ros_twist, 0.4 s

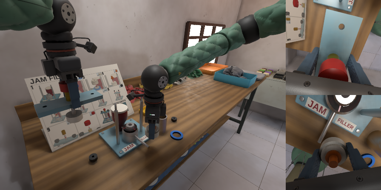R 630 -12 92, 0 0 -100, 67 -74 0, 53. L 726 219 262, 0 0 -100, -100 0 0, 58. Base. Camera 330 309 443, 68 -61 -42, -66 -75 2

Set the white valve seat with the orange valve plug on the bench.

right_twist: {linear: {x: -0.046, y: -0.058, z: -0.143}, angular: {x: 0.00, y: 0.00, z: 0.00}}
right_gripper: {position: 0.043}
left_twist: {linear: {x: 0.000, y: -0.001, z: 0.000}, angular: {x: 0.00, y: 0.00, z: 0.00}}
left_gripper: {position: 0.048}
cmd_vel: {linear: {x: 0.000, y: 0.000}, angular: {z: 0.000}}
